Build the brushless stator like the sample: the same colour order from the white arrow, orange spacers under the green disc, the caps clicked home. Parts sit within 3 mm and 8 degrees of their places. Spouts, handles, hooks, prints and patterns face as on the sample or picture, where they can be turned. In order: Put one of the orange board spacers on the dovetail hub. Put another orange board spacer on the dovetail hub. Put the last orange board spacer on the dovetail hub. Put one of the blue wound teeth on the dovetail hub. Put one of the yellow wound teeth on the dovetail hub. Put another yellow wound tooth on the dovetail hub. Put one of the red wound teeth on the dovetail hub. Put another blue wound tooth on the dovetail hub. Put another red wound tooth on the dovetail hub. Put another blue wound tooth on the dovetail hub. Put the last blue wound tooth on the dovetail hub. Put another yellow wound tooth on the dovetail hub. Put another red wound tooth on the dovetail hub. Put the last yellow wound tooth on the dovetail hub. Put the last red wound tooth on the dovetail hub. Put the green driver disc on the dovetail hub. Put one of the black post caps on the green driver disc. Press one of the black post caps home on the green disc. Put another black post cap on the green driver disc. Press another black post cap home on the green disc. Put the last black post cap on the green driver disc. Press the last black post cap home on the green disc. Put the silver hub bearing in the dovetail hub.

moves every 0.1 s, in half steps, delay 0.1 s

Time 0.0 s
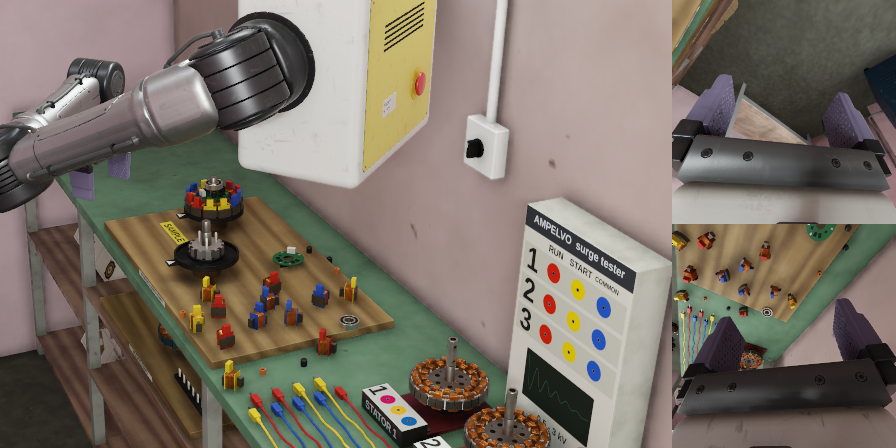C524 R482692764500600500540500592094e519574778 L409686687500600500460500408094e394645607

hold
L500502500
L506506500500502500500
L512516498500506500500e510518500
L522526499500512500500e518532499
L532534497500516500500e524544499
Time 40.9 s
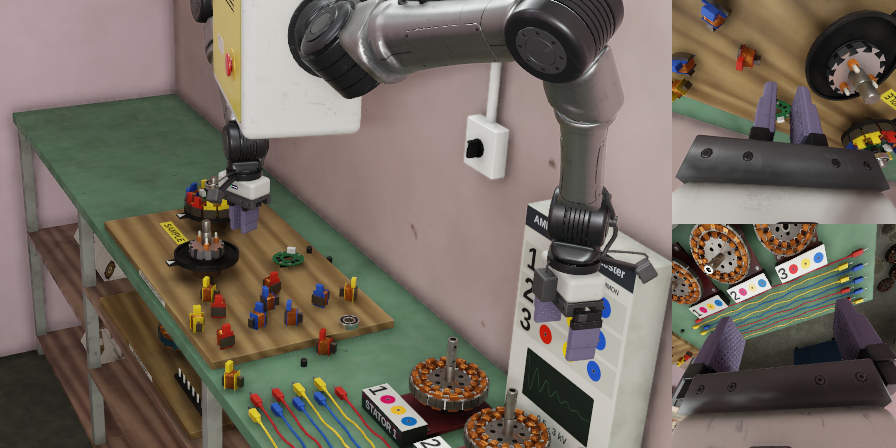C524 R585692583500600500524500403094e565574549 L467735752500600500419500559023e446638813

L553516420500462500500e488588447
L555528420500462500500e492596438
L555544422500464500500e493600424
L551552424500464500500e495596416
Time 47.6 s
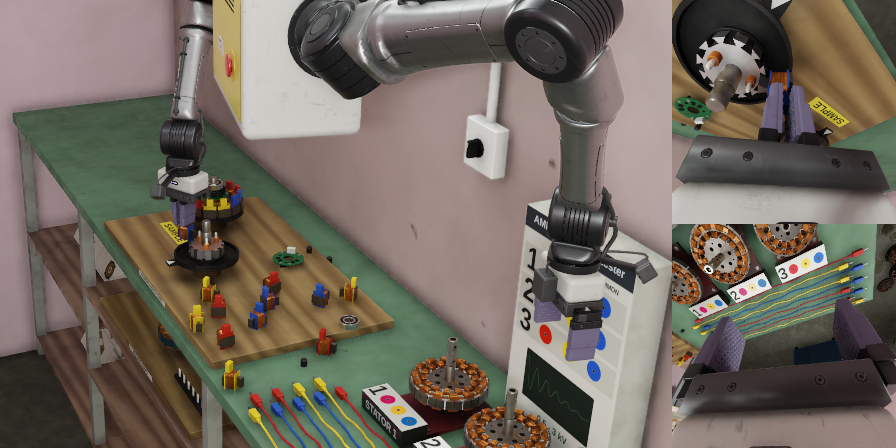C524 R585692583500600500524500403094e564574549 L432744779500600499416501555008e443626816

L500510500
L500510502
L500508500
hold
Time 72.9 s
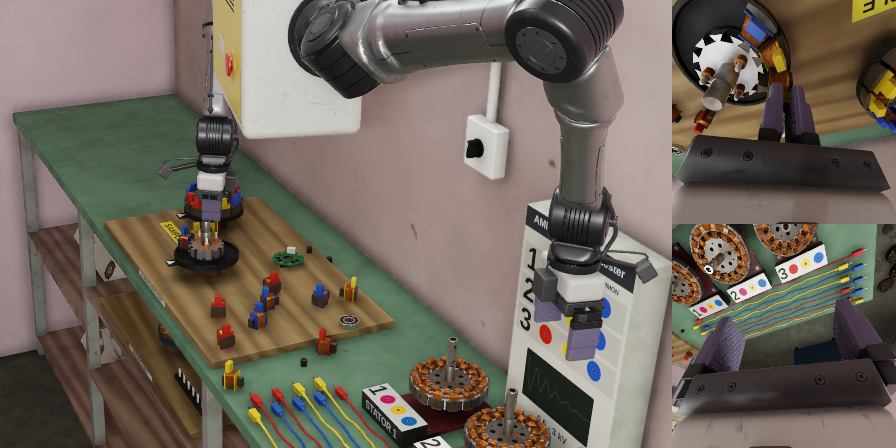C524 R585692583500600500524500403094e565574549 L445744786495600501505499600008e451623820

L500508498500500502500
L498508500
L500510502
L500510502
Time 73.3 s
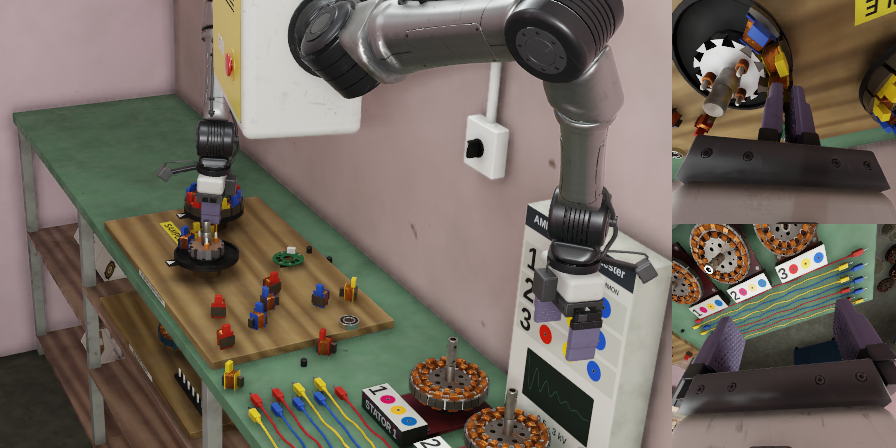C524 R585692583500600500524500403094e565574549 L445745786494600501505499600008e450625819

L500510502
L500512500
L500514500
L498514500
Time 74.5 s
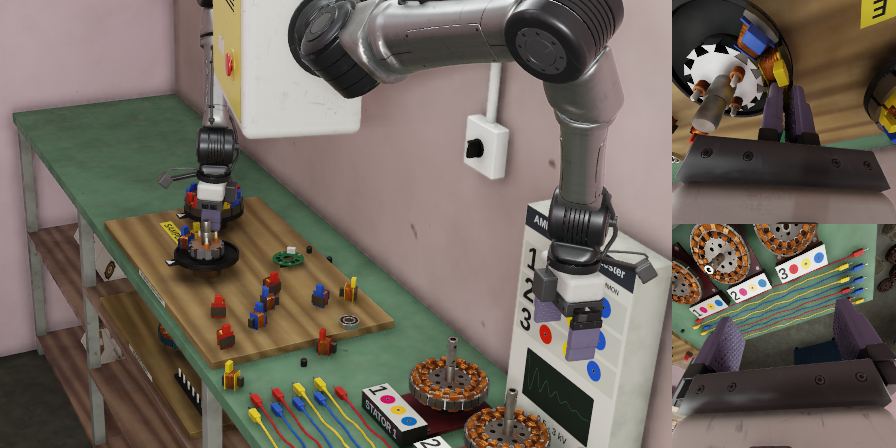C524 R585692583500600500524500403094e565574549 L445749786494600501505499600008e450628818

hold
hold
L498500500500500500510
L498500500500500500507
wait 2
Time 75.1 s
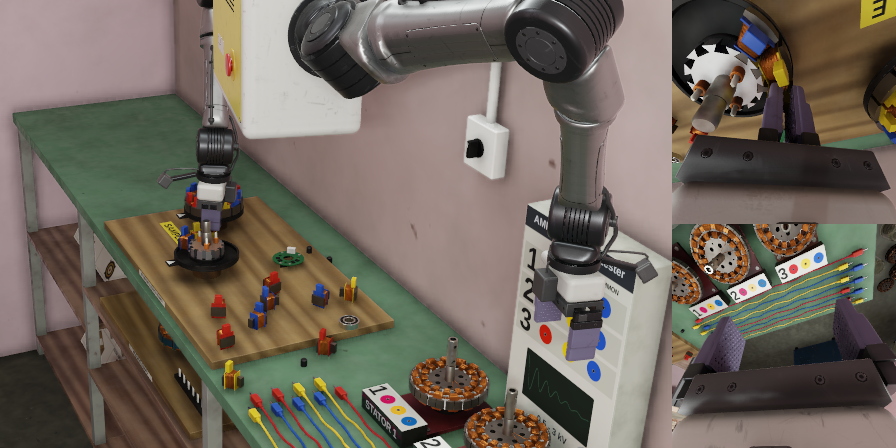C524 R585692583500600500524500403094e565574549 L445749786494600501505499600008e449628818

hold
hold
L502498500
L502488500
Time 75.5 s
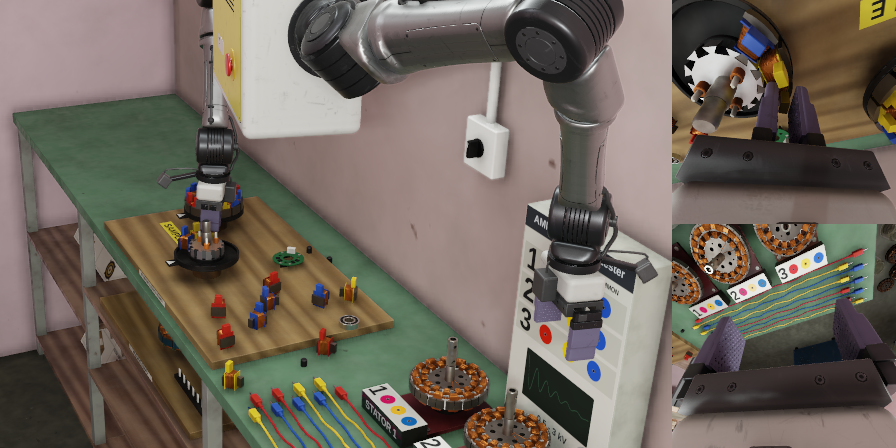C524 R585692583500600500524500403094e565574549 L445749786494600501505499600015e449628818

L500472500
L500454502
L502444498
L508450488500496500500
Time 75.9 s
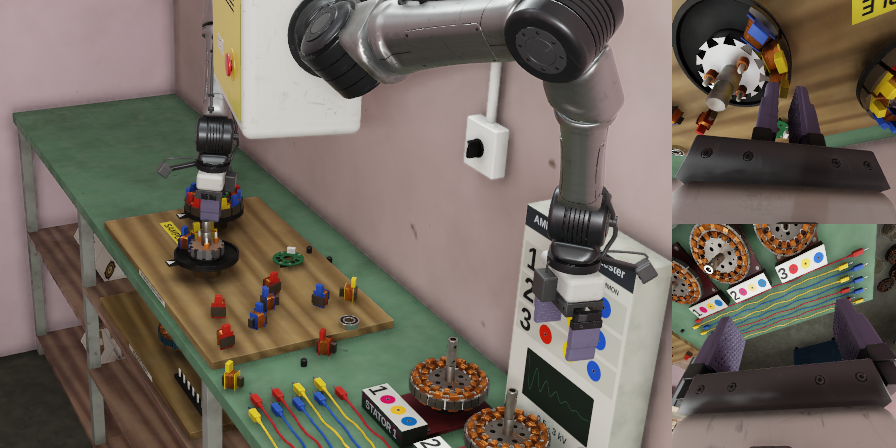C524 R585692583500600500524500403094e565574549 L445740786494600501505499600015e452620821

L519466475500490500500
L534486453500480498500
L547498436502472498500
L555502424502466498500
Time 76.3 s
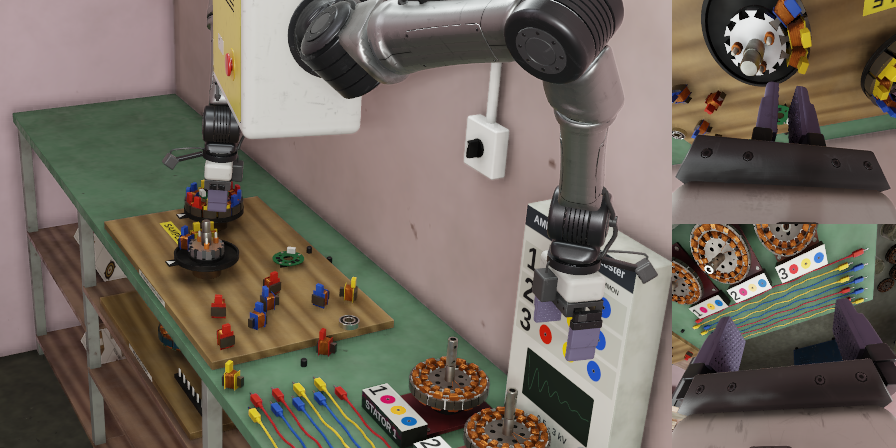C524 R585692583500600500524500403094e565574549 L452735777495600501491498600015e452621821

L559500420502464498508
L559500420500466498500
L561500418500466498500
L559500418500464498500
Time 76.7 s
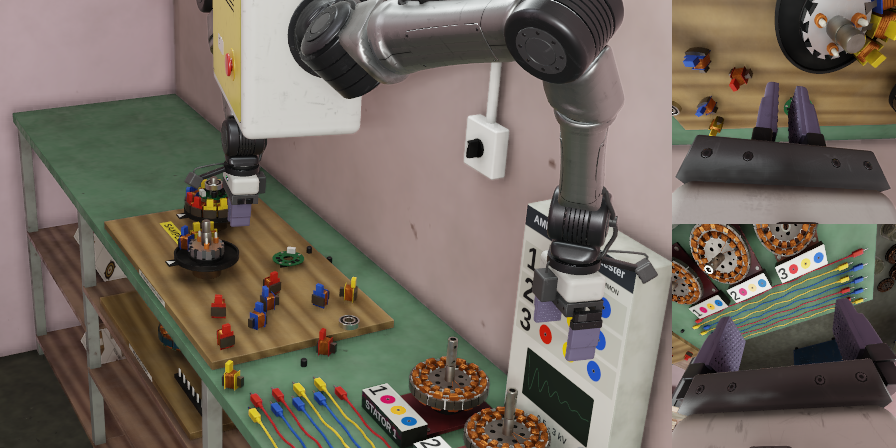C524 R585692583500600500524500403094e565574549 L464735759496600501466498594016e448633816

L559500418502464496500
L559500418502464498500e490584454
L559502418500464498500e496586446
L561512418500466498500
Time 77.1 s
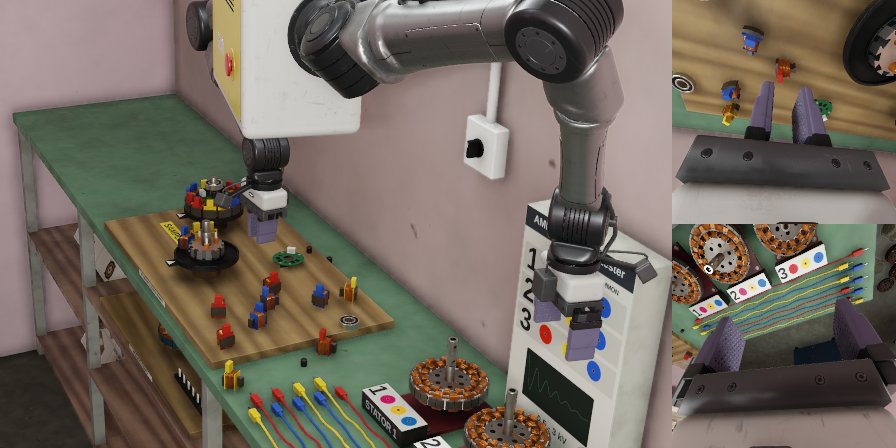C524 R585692583500600500524500403094e565574549 L477735742497600501442498581023e446651806

L559522418500466498500
L559536418500464498500
L559546418500464498500
L559552418500464498500e516584403
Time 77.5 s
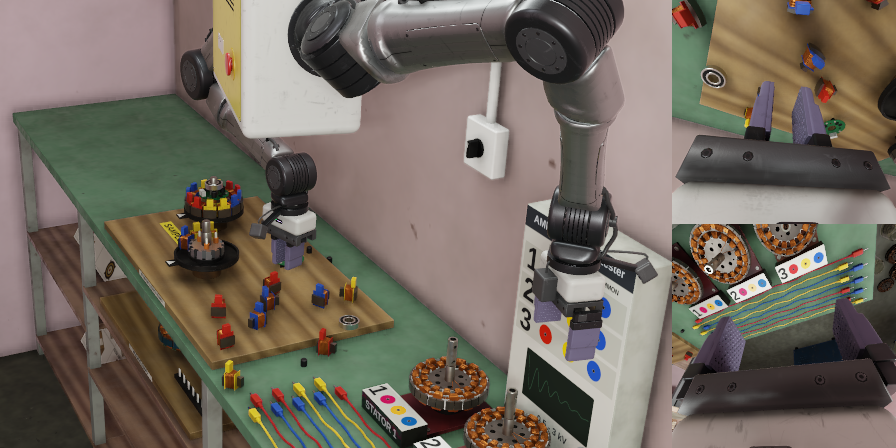C524 R585692583500600500524500403094e565574549 L490743724498600500423498563023e446671787

L559552420500466496500e522574403
L557552424500468496500e522564405
L549548432500470498500e521552413
L536538451500478500500
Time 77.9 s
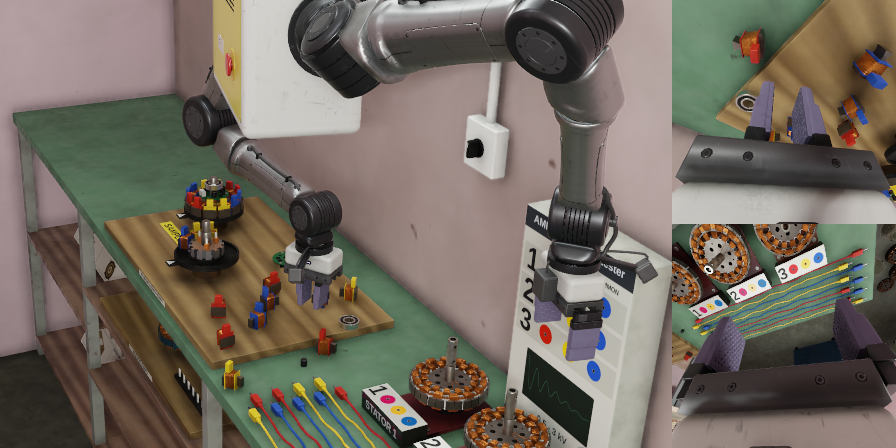C524 R585692583500600500524500403094e565574549 L502754707500600500409500542023e450685767

L521524471500488500500
L508512488500494498500
hold
hold
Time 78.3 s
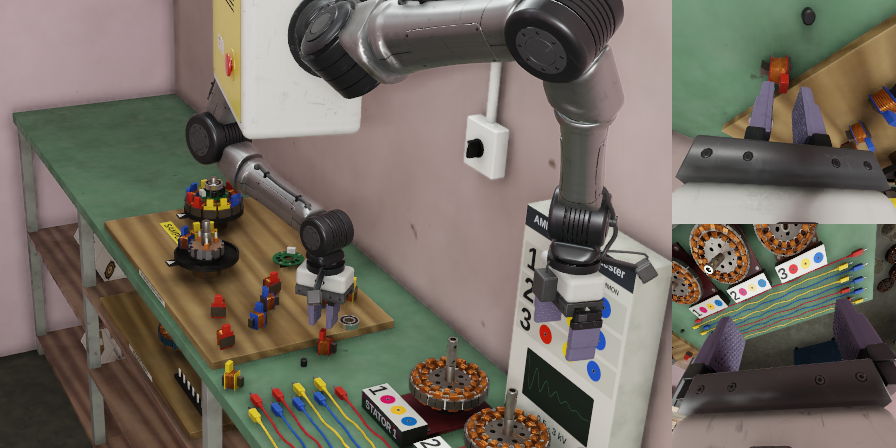C524 R585692583500600500524500403094e565574549 L505757704500600500407500537023e452688761

hold
L500512500
L500526500
L500532498
L500528498
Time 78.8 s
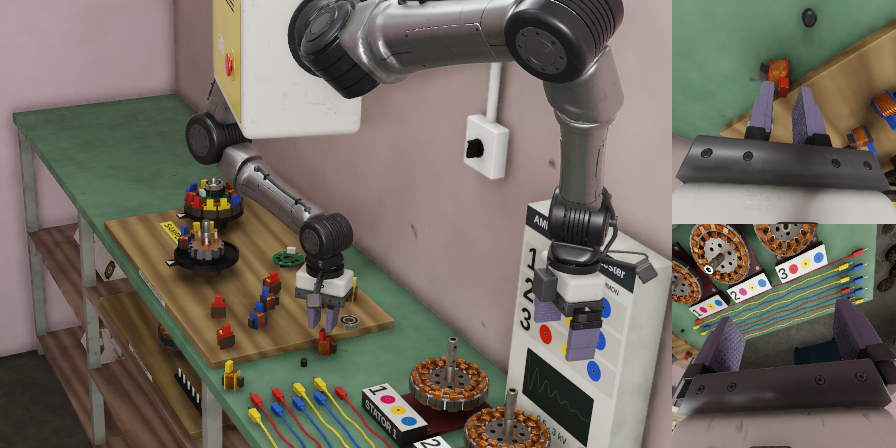C524 R585692583500600500524500403094e565574549 L505761704500600500407500537023e452689760

L500516500
L502506500
hold
L500500500500500500478
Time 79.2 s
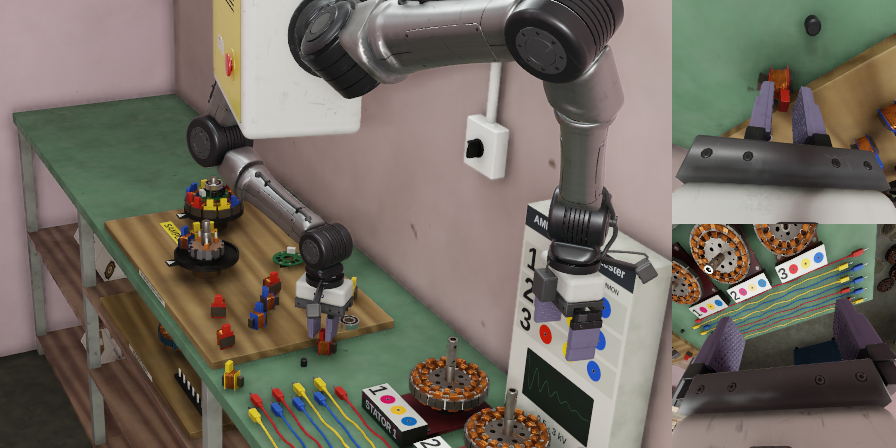C524 R585692583500600500524500403094e565574549 L505764703500600500407500537023e453689759

hold
hold
hold
hold
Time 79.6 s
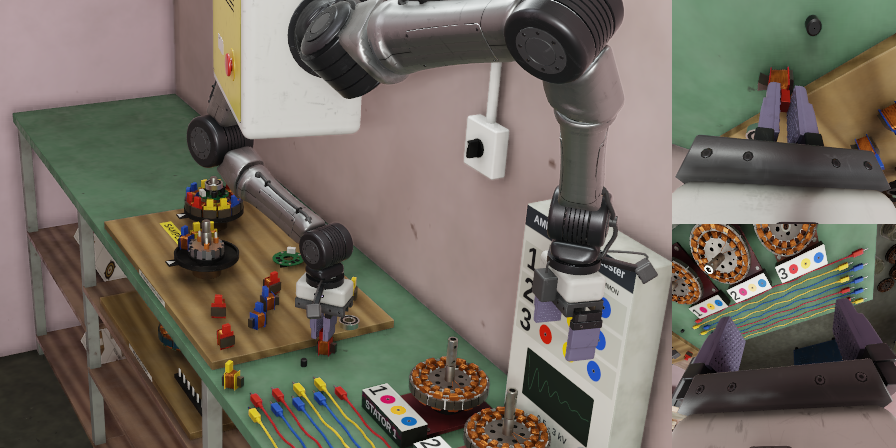C524 R585692583500600500524500403094e565574549 L505764703500600500407500537008e453689759

hold
L500498500
L500486500
L500470500
L500448500e495492514
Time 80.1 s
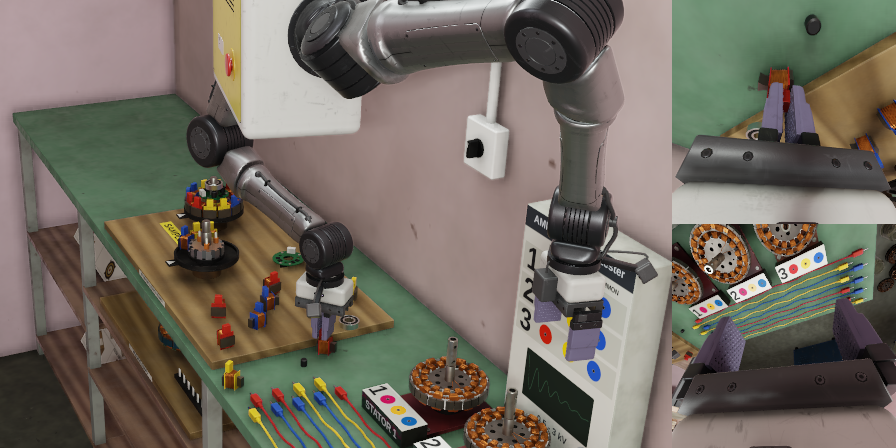C524 R585692583500600500524500403094e565574549 L505762703500600500407500537008e452688760

L500432502e493490520
L496422508500504500500e491488524
L487420516500510502500e489484534
L477422531500520502500
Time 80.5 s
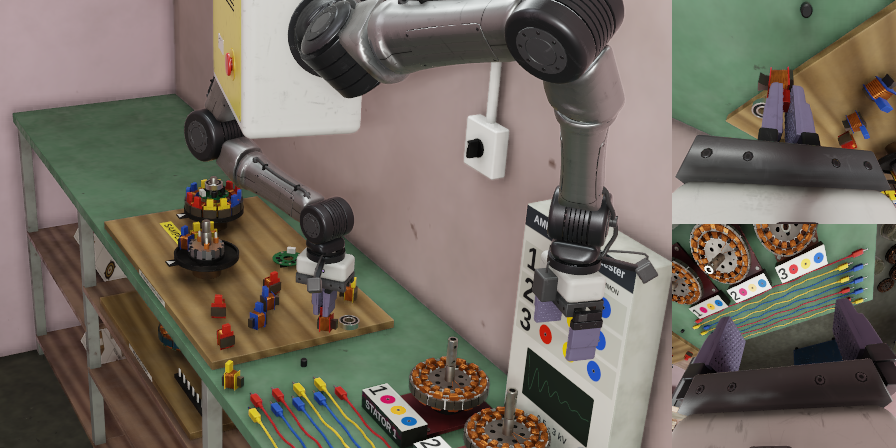C524 R585692583500600500524500403094e565574549 L504747704500600500408500539008e450686765

L470426547500530500500
L464442557500536500500
L460460560500538500500
L460480560500538500500
